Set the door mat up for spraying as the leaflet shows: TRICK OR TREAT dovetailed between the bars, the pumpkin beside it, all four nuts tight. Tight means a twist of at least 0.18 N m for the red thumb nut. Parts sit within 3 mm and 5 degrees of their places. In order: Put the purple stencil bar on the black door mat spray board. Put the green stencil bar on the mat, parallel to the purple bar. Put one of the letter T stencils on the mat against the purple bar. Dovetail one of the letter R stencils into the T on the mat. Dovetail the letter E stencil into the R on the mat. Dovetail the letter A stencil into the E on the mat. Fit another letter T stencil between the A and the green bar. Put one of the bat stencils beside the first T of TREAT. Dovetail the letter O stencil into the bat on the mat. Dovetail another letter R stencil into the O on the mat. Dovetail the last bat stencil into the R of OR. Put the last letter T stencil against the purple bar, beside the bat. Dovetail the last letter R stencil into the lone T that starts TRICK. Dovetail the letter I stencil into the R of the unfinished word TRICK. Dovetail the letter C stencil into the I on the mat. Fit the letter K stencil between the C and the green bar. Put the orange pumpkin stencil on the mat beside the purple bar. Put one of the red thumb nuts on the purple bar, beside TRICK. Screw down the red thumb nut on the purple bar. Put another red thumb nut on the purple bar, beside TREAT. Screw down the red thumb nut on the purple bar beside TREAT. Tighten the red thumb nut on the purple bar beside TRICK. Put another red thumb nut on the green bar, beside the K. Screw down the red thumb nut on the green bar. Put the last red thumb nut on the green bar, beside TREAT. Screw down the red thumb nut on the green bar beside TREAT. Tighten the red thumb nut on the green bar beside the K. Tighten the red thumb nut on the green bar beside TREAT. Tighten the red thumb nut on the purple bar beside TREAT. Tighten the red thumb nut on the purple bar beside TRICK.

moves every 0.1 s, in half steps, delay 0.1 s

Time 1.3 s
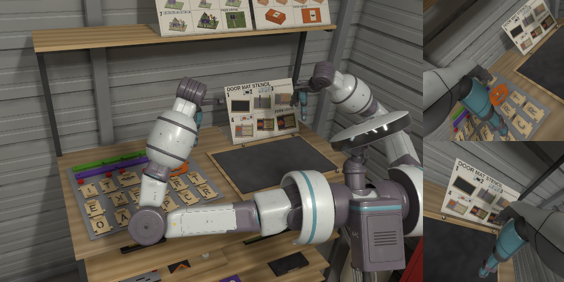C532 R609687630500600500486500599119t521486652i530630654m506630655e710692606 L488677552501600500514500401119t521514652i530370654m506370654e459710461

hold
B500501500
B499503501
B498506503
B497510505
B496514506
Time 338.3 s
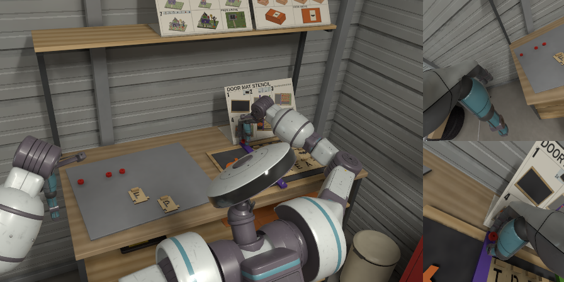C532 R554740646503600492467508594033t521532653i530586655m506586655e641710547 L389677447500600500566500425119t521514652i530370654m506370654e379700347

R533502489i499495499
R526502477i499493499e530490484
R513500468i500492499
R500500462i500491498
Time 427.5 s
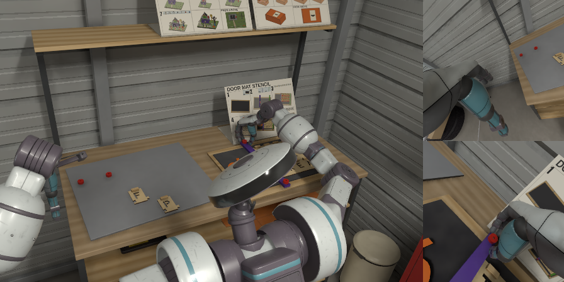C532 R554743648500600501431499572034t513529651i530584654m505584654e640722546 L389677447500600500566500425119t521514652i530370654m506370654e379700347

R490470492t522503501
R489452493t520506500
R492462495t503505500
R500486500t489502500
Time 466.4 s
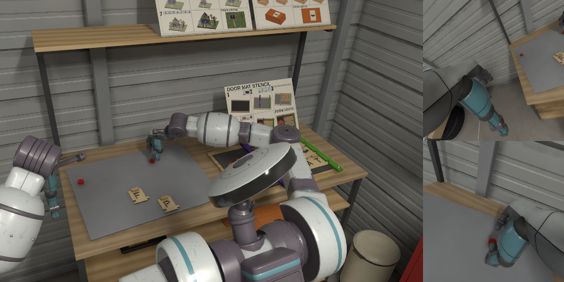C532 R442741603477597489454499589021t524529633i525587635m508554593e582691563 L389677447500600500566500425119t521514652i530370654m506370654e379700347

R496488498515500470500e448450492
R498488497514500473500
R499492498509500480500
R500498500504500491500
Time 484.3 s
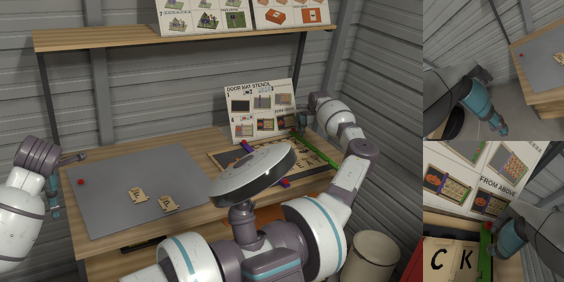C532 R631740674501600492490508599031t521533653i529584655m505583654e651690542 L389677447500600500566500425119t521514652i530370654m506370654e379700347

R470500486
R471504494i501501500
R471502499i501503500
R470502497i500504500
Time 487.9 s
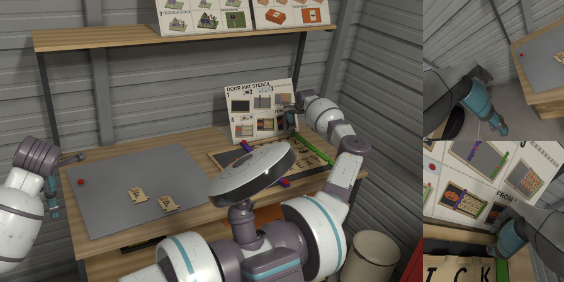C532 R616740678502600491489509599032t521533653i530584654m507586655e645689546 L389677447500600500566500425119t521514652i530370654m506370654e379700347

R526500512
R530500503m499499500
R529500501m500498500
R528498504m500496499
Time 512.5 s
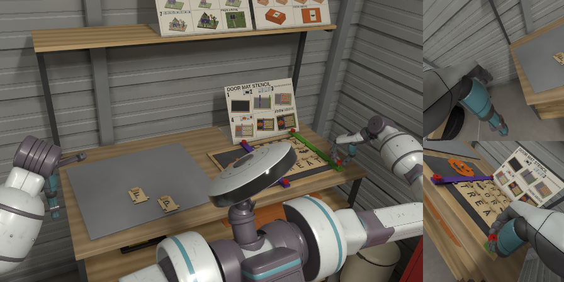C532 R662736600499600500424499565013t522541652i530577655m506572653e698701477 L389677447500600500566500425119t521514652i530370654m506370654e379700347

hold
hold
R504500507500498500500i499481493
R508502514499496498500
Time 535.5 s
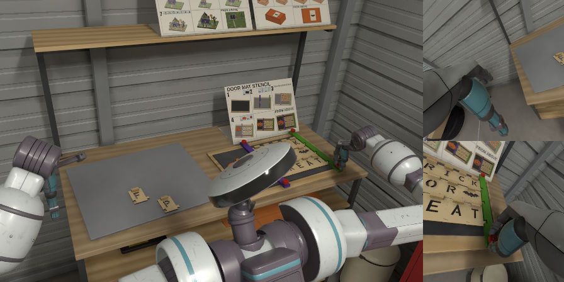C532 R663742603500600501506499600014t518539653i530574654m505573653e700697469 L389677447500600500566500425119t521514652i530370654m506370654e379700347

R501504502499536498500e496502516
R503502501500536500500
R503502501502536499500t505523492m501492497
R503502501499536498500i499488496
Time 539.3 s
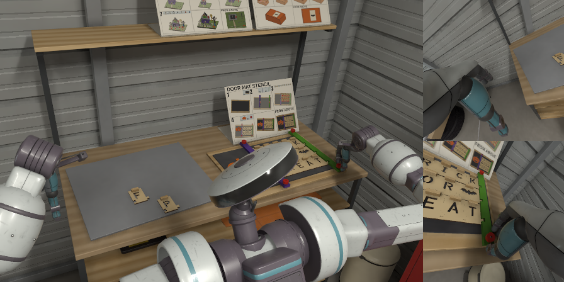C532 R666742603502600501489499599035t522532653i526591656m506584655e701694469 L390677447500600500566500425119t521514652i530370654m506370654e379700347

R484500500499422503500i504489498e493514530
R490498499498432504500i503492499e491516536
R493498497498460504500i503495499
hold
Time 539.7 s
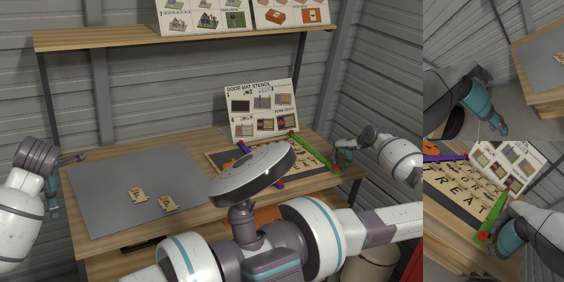C532 R663742604502600501446500584030t522532653i529580654m506584655e699696473 L389677447500600500566500425119t521514652i530370654m506370654e379700347

R493500493498496501500i503500500
Ri502500500
Ri502501500
Ri502502500
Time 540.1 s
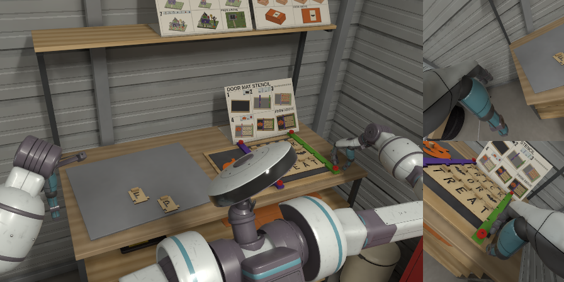C532 R664742604501600502442499581029t522532653i530580654m506584655e699696474 L389677447500600500566500425119t521514652i530370654m506370654e379700347

hold
Ri502503501
R489500493497496502500t500503500i500501501m500497500
Rt500506500i500498501m500494500
R488502496t500509500i500494501m500491500
Rt500505500i501497501m500494500
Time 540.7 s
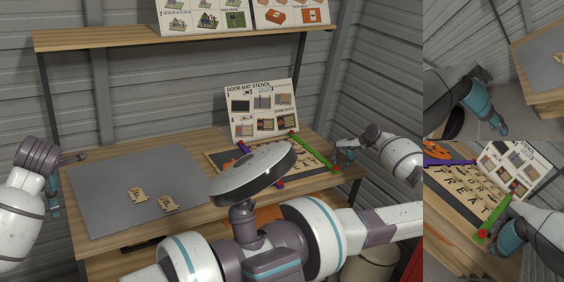C532 R664742604500600501442499581024t522536653i529580654m506580655e699696474 L389677447500600500566500425119t521514652i530370654m506370654e379700347

Rt500504500i501495500m500494500
Rt500504500i501494500
Rt500503499i501495499m500498499
Rt501511497i501490497m500496498
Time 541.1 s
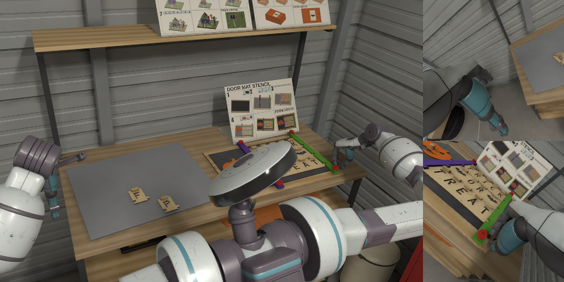C532 R664742604500600501442499581012t522542653i529576655m506573655e699696474 L389677447500600500566500425119t521514652i530370654m506370654e379700347

R491502494497502499500t501517494i501486495m500494497
R492502495498514501500t501514496i501489497
R493500497500528500500t500506498i500495498m500498499
R497500499500534500500t500500501i500499500m500501501
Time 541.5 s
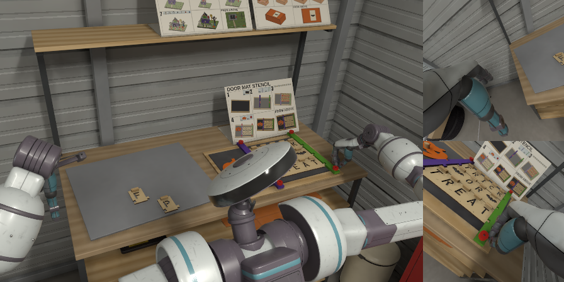C532 R663742603500600500448500585000t522552650i530567653m506567652e699696473 L389677447500600500566500425119t521514652i530370654m506370654e379700347

R498502501500534500500t499491503i500505502m500505503
R500502500500534500500
R500502500500536500500i500506502
R500502500500536500500i500506502e502500492
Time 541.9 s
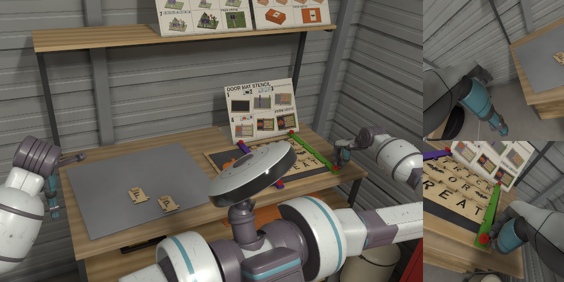C532 R662742603500600500472500596004t521545653i530568653m506571655e700693470 L389677447500600500566500425119t521514652i530370654m506370654e379700347

R499502503502530499500i500506502
R499504503502516499500i500506501
Ri500500499
Ri500498499
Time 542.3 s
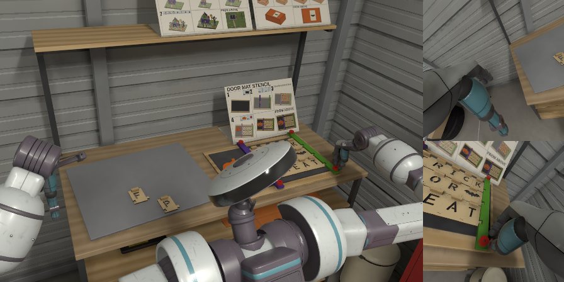C532 R662742603500600501489499599009t521543653i530575655m506572655e700693469 L389677447500600500566500425119t521514652i530370654m506370654e379700347

hold
Rt501500500
hold
R501500497
hold
R499500498499502498500
hold
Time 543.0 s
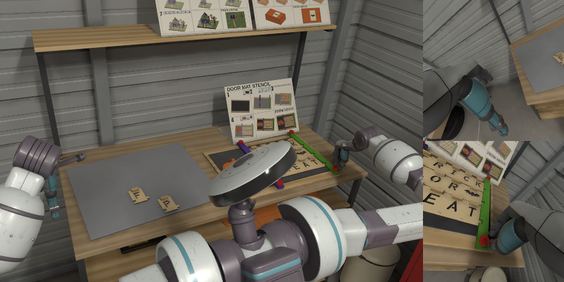C532 R662742603500600501489499599008t521544653i530572654m506572655e701693468 L389677447500600500566500425119t521514652i530370654m506370654e379700347

hold
Rt501497501i500503501m500503500
Rt501492501i500506501m500507500
R500498500t501487500i500509500m500510499
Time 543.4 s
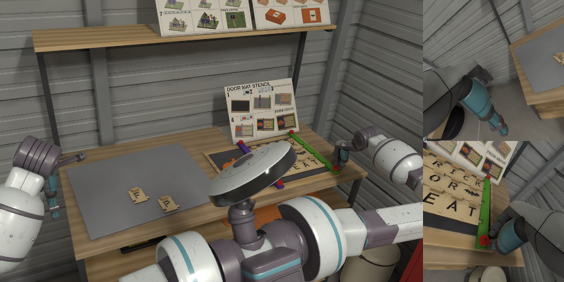C532 R662742603501600500490500599008t521544653i530573654m506572655e700693469 L389677447500600500566500425119t521514652i530370654m506370654e379700347

Rt502485500i500509500m500509500
Rt502486500
Rt502492500i500503500
R500500500500490500500t500501500
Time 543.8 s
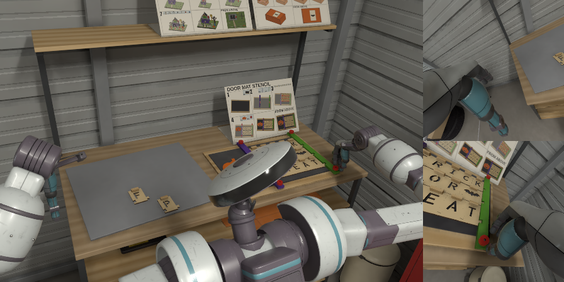C532 R662742603501600500490500599033t522529653i530583655m506583654e700693469 L389677447500600500566500425119t521514652i530370654m506370654e379700347

R500500500500464500500t499505500
R500500500498440501500
R503500501499430503500e495516522
R498500501499438503500
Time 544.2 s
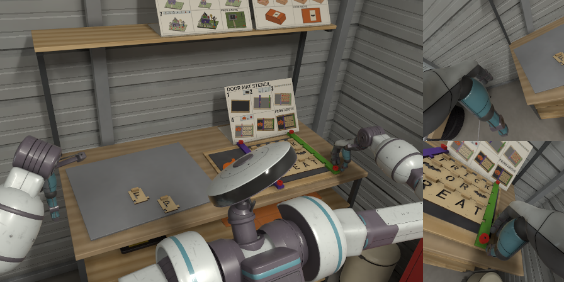C532 R663742603501600500466500594032t521531653i529585655m506583655e700693470 L389677447500600500566500425119t521514652i530370654m506370654e379700347

R495500499498464501500
R492502495i502497499
Ri502497499
hold
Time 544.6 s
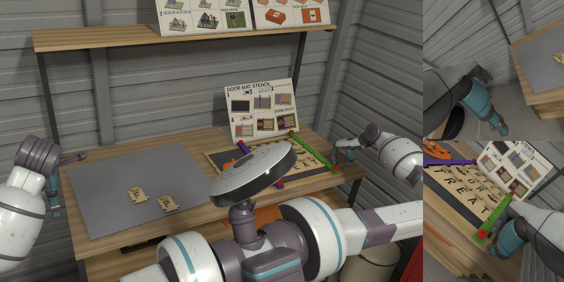C532 R664742604501600501442499581032t521532653i527586655m506583655e699695474 L389677447500600500566500425119t521514652i530370654m506370654e379700347

R491502494498496501500i503497500
Ri503497500
Ri503497500
Ri503497500
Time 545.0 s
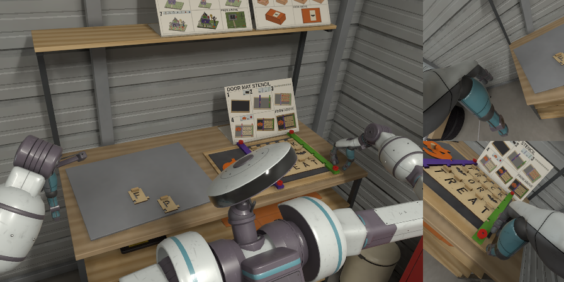C532 R664742604500600501441499581031t521532653i528584654m506583655e699695473 L389677447500600500566500425119t521514652i530370654m506370654e379700347

R491500494i504497500
R489500493t500502500i503497500m500497500
Rt500506500i502495500m500494500
Rt500509500i500494500m500491500
Rt500510500i499496500m500495500
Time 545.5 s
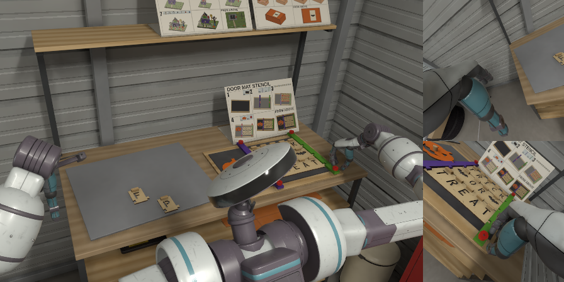C532 R662742603500600501440499580024t521535653i531580654m506579655e699695474 L389677447500600500566500425119t521514652i530370654m506370654e379700347

Rt500504500i499495500m500494500
Rt500504500i500496500
Rt500501500i500499500m500499500
Rt501507498i500496499m500498499
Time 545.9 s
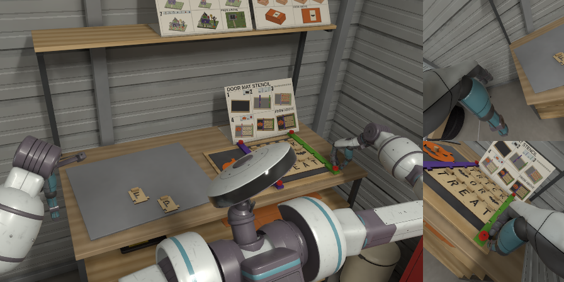C532 R662742603500600501440499580010t521543653i530575655m506573655e699695474 L389677447500600500566500425119t521514652i530370654m506370654e379700347

R502504499499506498500t501513496i500492497m500496498
R502502499499518498500
R502502499500530500500t500507498
R500500500500534500500t500501500i500499500
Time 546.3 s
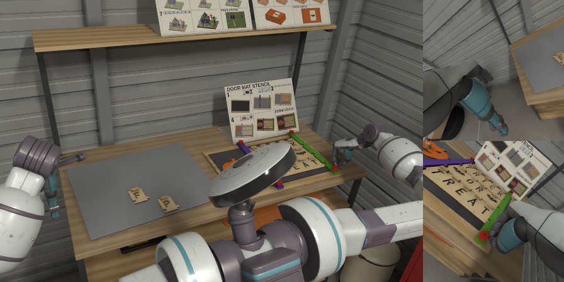C532 R662742603500600500448500585000t522553650i530569652m506569653e699695473 L389677447500600500566500425119t521514652i530370654m506370654e379700347

R500500500500536500500t499490503i500504502m500504501e503498486
R498500501502536499500t499491503m500503502
R498500501502534499500
R500502500500534500500
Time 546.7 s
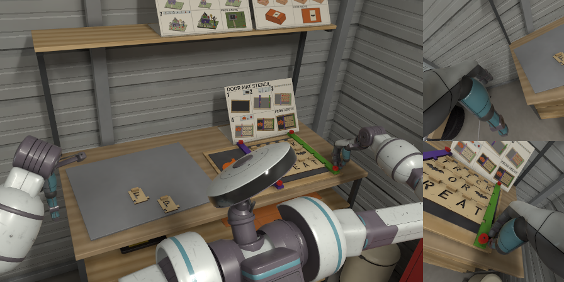C532 R662742603500600500472500596005t521545653i530570654m506572654e700694470 L389677447500600500566500425119t521514652i530370654m506370654e379700347

R501502502500532500500i500503502
R500502500502518499500i500501501
hold
Ri500499499
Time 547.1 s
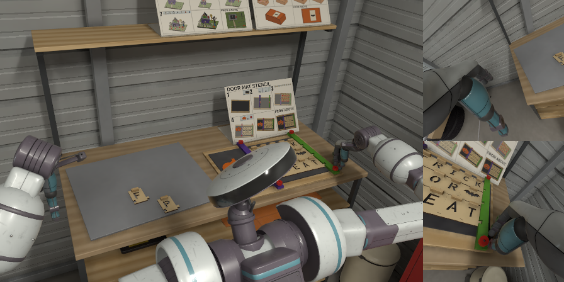C532 R662742603500600500490500599008t521544653i530573655m506572655e700692468 L389677447500600500566500425119t521514652i530370654m506370654e379700347

hold
Rt500498500i500501500m500502500
Rt500495500i500505500m500505500
Rt500492500i500508500m500509500
Rt500490500i500510500m500510500
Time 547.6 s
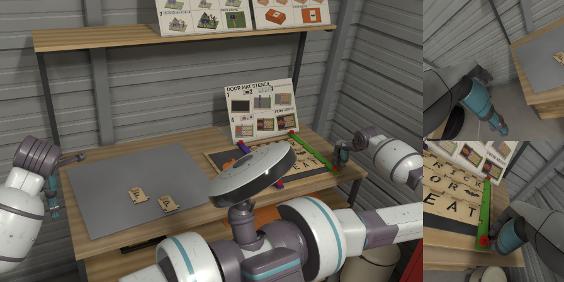C532 R662742603500600501489499599013t521541653i530575655m506575655e700692468 L389677447500600500566500425119t521514652i530370654m506370654e379700347

Rt501490500
Rt502492500
Rt502494500
Rt501500500
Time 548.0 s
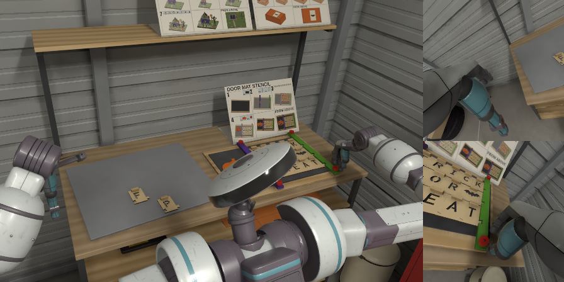C532 R662742603500600501489499599032t522531653i530584655m506584655e700692468 L389677447500600500566500425119t521514652i530370654m506370654e379700347

R500500500498492501500t500502500
R500500500498464501500
R500500500500440500500e498516515
R501498502500430500500
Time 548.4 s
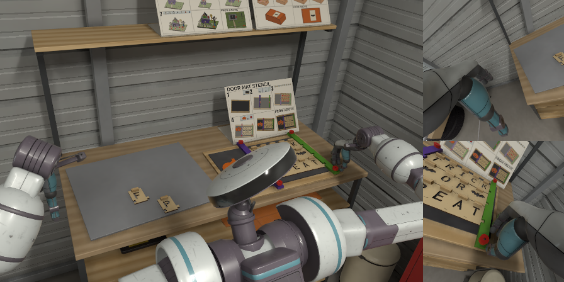C532 R662742602500600500472500596032t522532653i530584655m506584655e700692469 L389677447500600500566500425119t521514652i530370654m506370654e379700347

R498498501500438500500
R495500499498464501500
R492500495498486501500i502497499
hold
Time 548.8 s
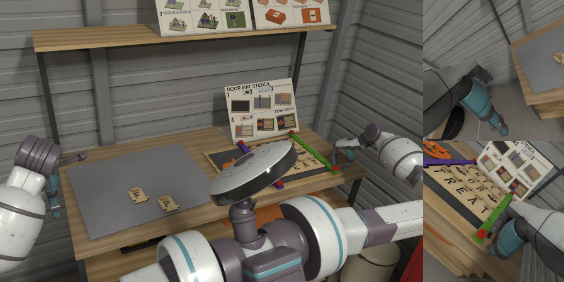C532 R663742603501600501441500581032t522532653i528586655m506584655e699695473 L389677447500600500566500425119t521514652i530370654m506370654e379700347

Ri502497499
hold
Ri503497500
Ri503497500
Ri503497500
Rt499502500m500497500
Rt499506500i502495500m500493500
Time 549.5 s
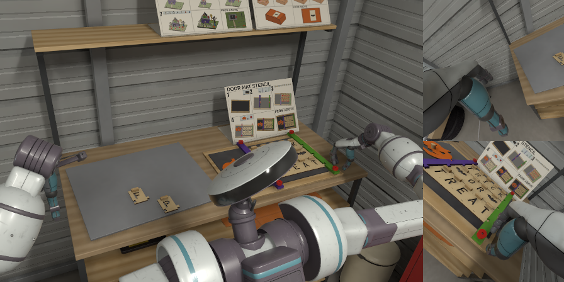C532 R663742603501600501441500581032t522532653i528584654m506584655e699695474 L389677447500600500566500425119t521514652i530370654m506370654e379700347

Rt500509500i501492500m500490500
Rt500510500i501488500m500494500
R491502494t500504500i502493499m500495499
Rt500503500i502493499
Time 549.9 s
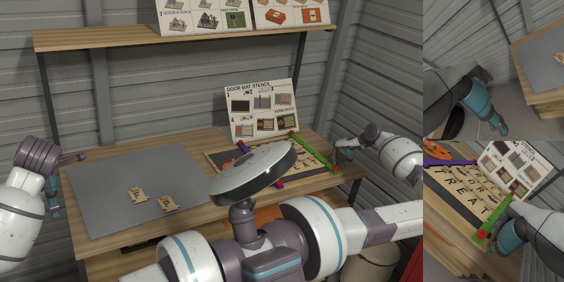C532 R663741603501600501441499581016t522540653i528579655m506575655e699695474 L389677447500600500566500425119t521514652i530370654m506370654e379700347

Rt500502499i500498499m500497499
R501502502498500501500t501508498i500495499m500497499
Rt501514495i500491497m500495498
Rt501513496m500495498
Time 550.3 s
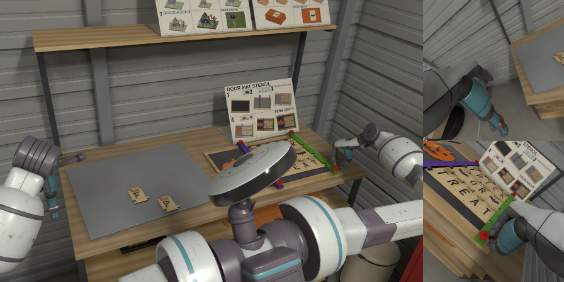C532 R662742603500600500440500580007t522545652i530572654m506572654e699695474 L389677447500600500566500425119t521514652i530370654m506370654e379700346

R499500498500504500500t501507497m500497499
R499500498500518500500t500500501i500499500m500501500
R500500500500530500500t499491503i500505502m500505502
R500500500500534500500t499491503m500505502
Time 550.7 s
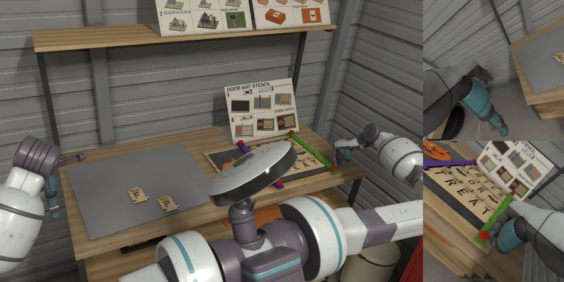C532 R662742603500600500445500584000t522552650i530568652m506568652e699694473 L389677447500600500566500425119t521514652i530370654m506370654e379700347

R500498500502534499500
R500500500502536499500
R500502500500536500500i499502501
R498502501500534500500e501498495
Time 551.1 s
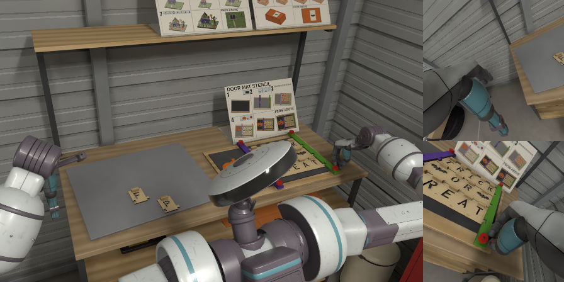C532 R662742603500600500469500595007t521544653i530572654m506572654e700692470 L389677447500600500566500425119t521514652i530370654m506370654e379700347

R498502501502530499500
R498500501502518499500i501500500
hold
Ri500499499
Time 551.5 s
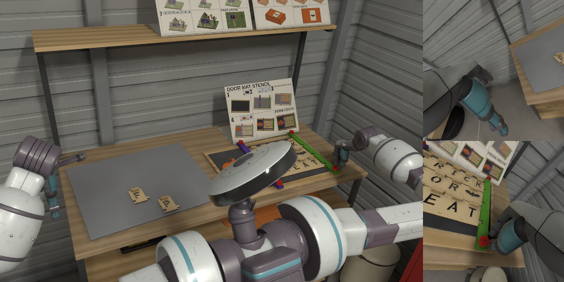C532 R662742603500600500489500599009t521543653i529573655m506572654e700692468 L389677447500600500566500425119t521514652i530370654m506370654e379700347

R500500500
Rt501497500i500503500m500503500
Rt501493500i500506500m500507500
Rt501488500i500509500m500509500
Rt501486500i500508500m500509500
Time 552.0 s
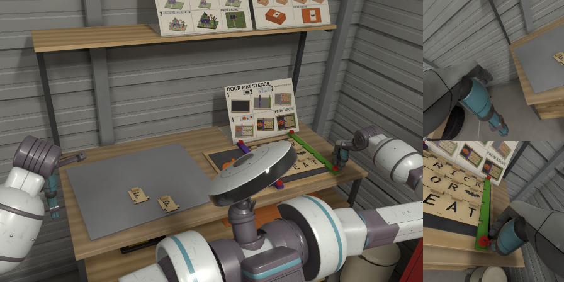C532 R662742603500600500489500599013t521541653i530575654m506575654e700692469 L389677447500600500566500425119t521514652i530370654m506370654e379700347

R499500498t501487500
Rt502490501
Rt500500501i500501500
R500496500t500505500
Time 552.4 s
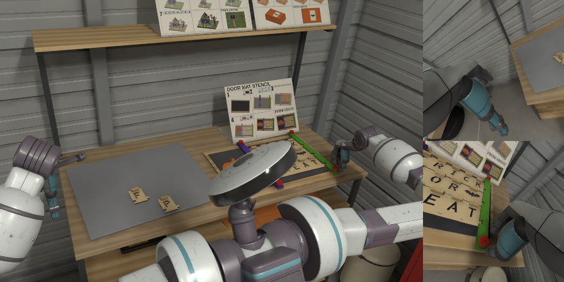C532 R662742603500600500489500599036t522527653i530583654m506584654e700692468 L389677447500600500566500425119t521514652i530370654m506370654e379700347

R501490502t500504500i500502500m500501500
R499480503
R494472513500498500500
R480472536500492500500
